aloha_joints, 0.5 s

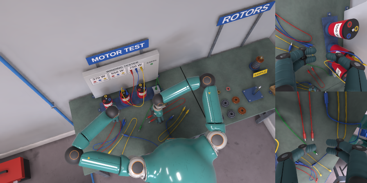R joints 133 45 -98 115 114 -63 -108, 365 7 102, -15 9 -98, -95 -28 12, 23, tips 0 -20 129, 12 19 130, -12 19 130. L joints 134 95 -99 130 -88 71 51, 466 260 179, 32 -3 -95, 92 -20 32, 22, tips 0 20 129, 12 -19 130, -12 -19 130. Torso joints 394. Base. Camera -72 202 1548, 42 -9 -90, -30 -95 -5
[2.347, 1.654, -1.723, 2.261, -1.529, 1.245, 0.889, 0.17, 0.000, 0.020, 0.129, 0.012, -0.019, 0.130, -0.012, -0.019, 0.130, 2.315, 0.792, -1.708, 2.002, 1.989, -1.107, -1.885, 0.18, 0.000, -0.020, 0.129, 0.012, 0.019, 0.130, -0.012, 0.019, 0.130, 0.394, 0.000, 0.000, 0.000]

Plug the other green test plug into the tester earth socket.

[2.344, 1.975, -1.740, 2.118, -1.192, 1.399, 0.579, 0.18, 0.000, 0.021, 0.130, 0.012, -0.019, 0.130, -0.012, -0.019, 0.130, 2.212, 0.419, -1.632, 1.655, 1.979, -1.162, -2.335, 0.18, 0.000, -0.020, 0.129, 0.012, 0.020, 0.130, -0.012, 0.020, 0.130, 0.394, 0.000, 0.000, 0.000]
